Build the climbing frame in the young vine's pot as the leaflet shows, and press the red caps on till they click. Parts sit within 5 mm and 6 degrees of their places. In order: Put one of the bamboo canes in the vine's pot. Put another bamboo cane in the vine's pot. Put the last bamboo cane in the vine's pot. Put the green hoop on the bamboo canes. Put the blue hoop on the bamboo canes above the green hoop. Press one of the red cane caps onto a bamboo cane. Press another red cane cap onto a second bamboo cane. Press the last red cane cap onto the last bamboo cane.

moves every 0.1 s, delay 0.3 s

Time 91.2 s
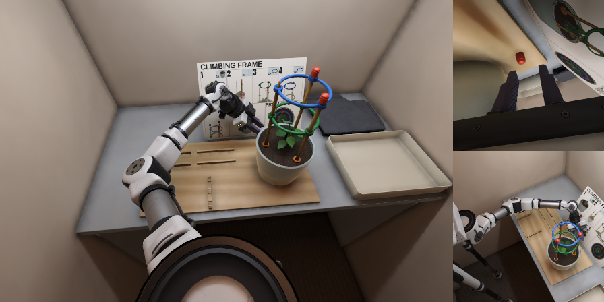C552 R541650393574566491515496599030e455615318

hold
hold
R502502500
R506505499
R511510498
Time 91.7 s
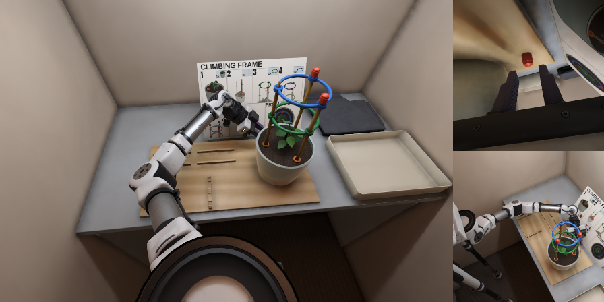C552 R543652392576564489515499599030e456617318

R514512498
R514512498
R513511498
R509508499
R506504499
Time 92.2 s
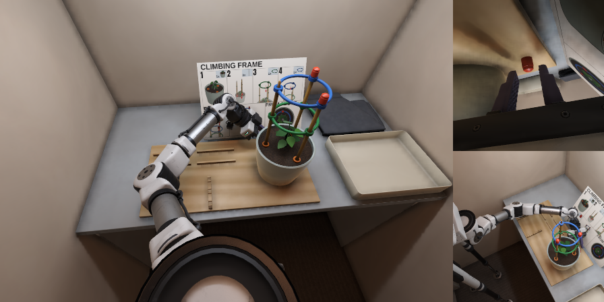C552 R548657391576564489515499599030e459619319

hold
hold
R500500500500501500470
hold
hold
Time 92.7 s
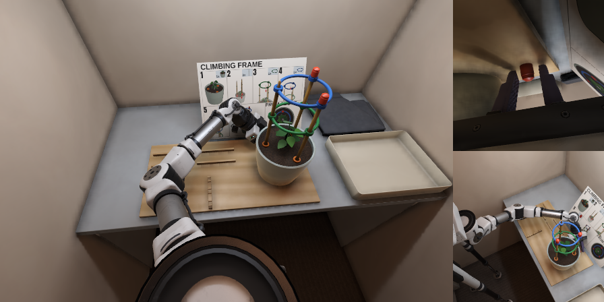C552 R551660390576564489515499599030e461620319

hold
hold
hold
hold
hold
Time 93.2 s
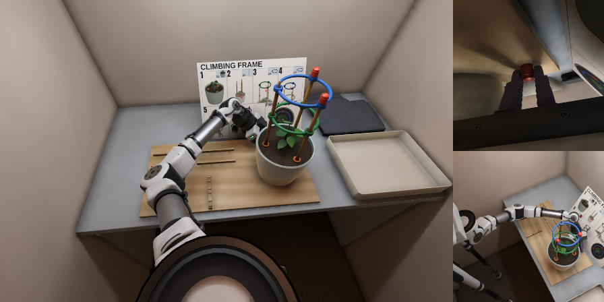C552 R551660390576564488516499599016e461620319

R496497501
R493492501
R488486502e491492499
R484480503e488489498
R480474503e487487499
R479468502e486486498
R481460499500499499500e483484497
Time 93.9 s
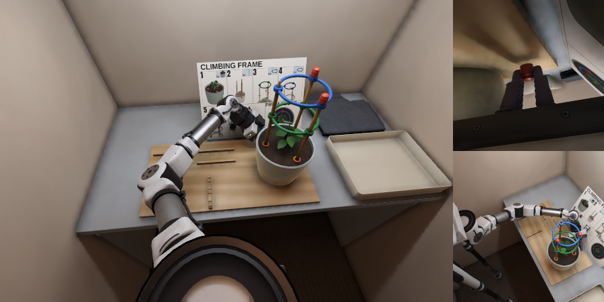C552 R548656391576564488516499599016e459618319

R483453497500498500500
R487447495499497500500
R491444493499497500500
R493441491500496500500e483475497
R494440489500496500500e484473497
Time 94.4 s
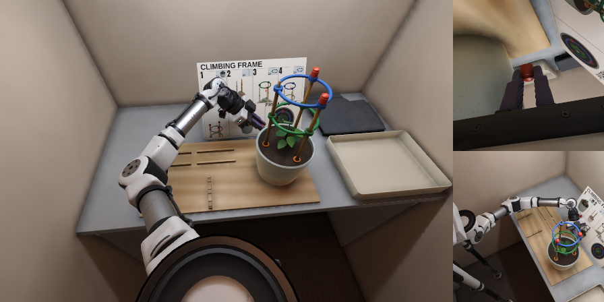C552 R537634391576564490514499599016e449608317

R495439489500496499500e486470498
R496439489500496499500
R496439487500496500500
R497439486500496500500
R499441483500496499500e492468497
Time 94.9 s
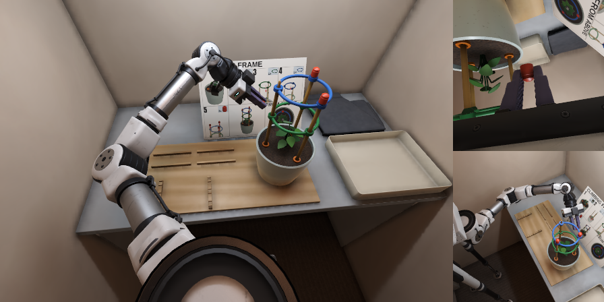C552 R534602385577564496506499600016e441593316

R500445480499496499500
R502452476500496500500
R504461473500497500500
R504475476500498500500
R503488482
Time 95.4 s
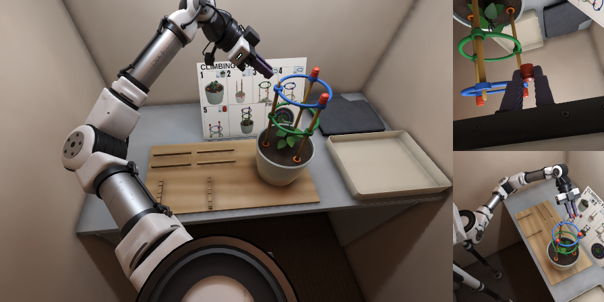C552 R533571376577564502498500600016e437577314

R502496491
R502499497
hold
hold
R501501496
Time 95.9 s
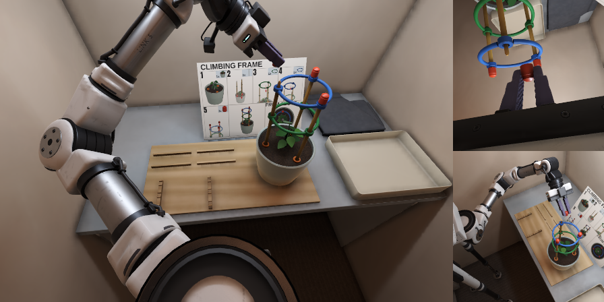C552 R534561366577564504495499600016e434574312

R503503492500499499500
R504506488e494502493
R504509486
R503510490
R502511494
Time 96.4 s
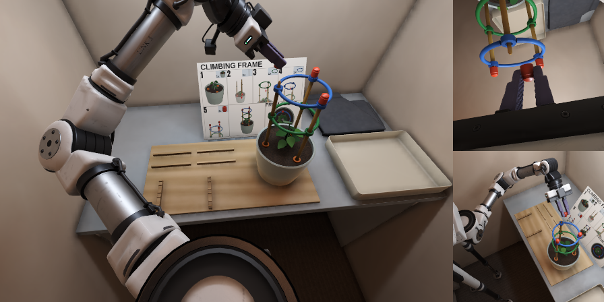C552 R536562364577563504495499600016e433575310

R501512498
R500511500
R500509500
R500508500
R500506500
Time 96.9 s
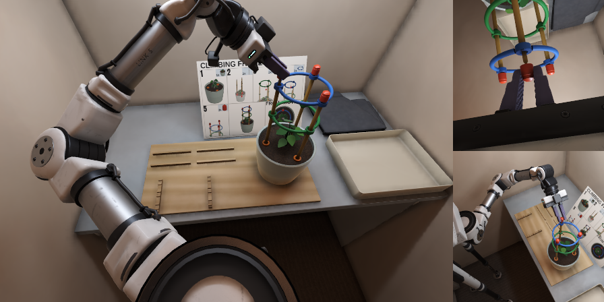C552 R537566360578563504495500600016e431577308

R500505500
R500504500
R500504500
hold
hold
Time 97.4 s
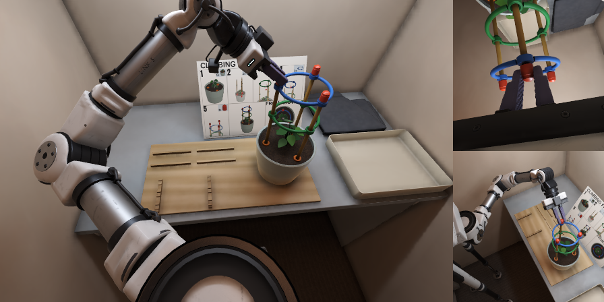C552 R537570360578563504495499600016e431579308

R500502500
R500500500500500500514
hold
hold
hold
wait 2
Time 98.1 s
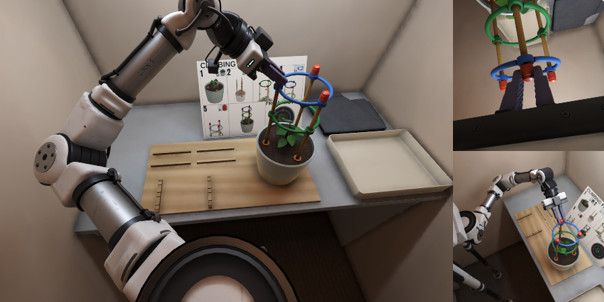C552 R537570360578563504495499600027e431579308

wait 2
R499496500
R498490500
R495481500
R491475499500500500530e498484500
R485471499e496483495
